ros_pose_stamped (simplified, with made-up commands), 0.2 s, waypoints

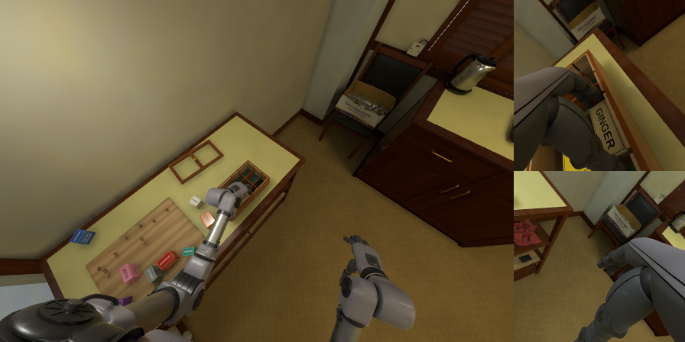R 350 -270 1103, 0 0 -100, 100 0 0, 96, tips 15 -12 123, 26 105 124, 5 106 125, -16 106 122, -40 102 103. L 479 195 924, 0 -1 -100, -93 38 -1, 86, tips 15 5 125, 25 -96 125, 5 -96 125, -12 -42 59, -27 -39 53. Base. Camera 221 22 1783, 44 16 -88, 34 -94 0
right_pose: {position: {x: 0.3500, y: -0.2700, z: 1.1027}, orientation: {x: -0.707, y: -0.707, z: 0.000, w: 0.001}}
right_gripper: {position: 0.0960}
right_thumb: {thumb_x: 0.0150, thumb_y: -0.0120, thumb_z: 0.1231}
right_index: {index_x: 0.0259, index_y: 0.1054, index_z: 0.1244}
right_middle: {middle_x: 0.0050, middle_y: 0.1062, middle_z: 0.1253}
right_ring: {ring_x: -0.0161, ring_y: 0.1062, ring_z: 0.1217}
right_little: {little_x: -0.0397, little_y: 0.1020, little_z: 0.1032}
left_pose: {position: {x: 0.4791, y: 0.1948, z: 0.9243}, orientation: {x: 0.557, y: -0.831, z: 0.005, w: 0.001}}
left_gripper: {position: 0.0861}
left_thumb: {thumb_x: 0.0149, thumb_y: 0.0051, thumb_z: 0.1245}
left_index: {index_x: 0.0250, index_y: -0.0960, index_z: 0.1254}
left_middle: {middle_x: 0.0050, middle_y: -0.0960, middle_z: 0.1254}
left_ring: {ring_x: -0.0117, ring_y: -0.0422, ring_z: 0.0586}
left_little: {little_x: -0.0275, little_y: -0.0392, little_z: 0.0534}
base: {forward: 0.0000, left: 0.0000, turn_left: 0.000}

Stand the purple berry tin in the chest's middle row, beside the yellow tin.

right_pose: {position: {x: 0.3500, y: -0.2700, z: 1.1028}, orientation: {x: -0.708, y: -0.706, z: 0.001, w: 0.000}}
right_thumb: {thumb_x: 0.0150, thumb_y: -0.0119, thumb_z: 0.1231}
left_pose: {position: {x: 0.4761, y: 0.2077, z: 0.9493}, orientation: {x: 0.557, y: -0.830, z: 0.005, w: 0.001}}
left_gripper: {position: 0.0823}
left_thumb: {thumb_x: 0.0149, thumb_y: 0.0025, thumb_z: 0.1245}
left_index: {index_x: 0.0250, index_y: -0.0924, index_z: 0.1254}
left_middle: {middle_x: 0.0050, middle_y: -0.0925, middle_z: 0.1254}
left_ring: {ring_x: -0.0117, ring_y: -0.0404, ring_z: 0.0663}
left_little: {little_x: -0.0266, little_y: -0.0374, little_z: 0.0594}
base: {forward: -0.0001, left: -0.0002, turn_left: 0.000}
